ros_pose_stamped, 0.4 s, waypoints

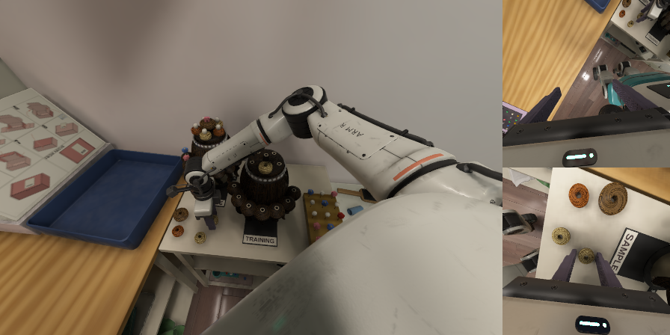R 474 -100 17, 0 0 -100, 87 -49 0, 48. L 208 309 511, 0 0 -100, 0 -100 0, 128. Base. Head -34 45. Camera 137 -45 600, 59 -39 -71, -56 -83 0
right_pose: {position: {x: 0.4738, y: -0.1003, z: 0.0167}, orientation: {x: -0.864, y: -0.503, z: 0.000, w: 0.002}}
right_gripper: {position: 0.0479}
left_pose: {position: {x: 0.2078, y: 0.3093, z: 0.5114}, orientation: {x: 1.000, y: -0.001, z: 0.000, w: 0.000}}
left_gripper: {position: 0.1280}
base: {forward: 0.0000, left: 0.0000, turn_left: 0.000}
head: {pan: -0.593, tilt: 0.787}

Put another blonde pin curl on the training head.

right_pose: {position: {x: 0.4740, y: -0.1004, z: 0.0165}, orientation: {x: -0.865, y: -0.503, z: -0.002, w: 0.002}}
right_gripper: {position: 0.0299}
left_pose: {position: {x: 0.2077, y: 0.3092, z: 0.5114}, orientation: {x: 1.000, y: -0.001, z: 0.000, w: 0.000}}
base: {forward: -0.0001, left: -0.0001, turn_left: 0.000}
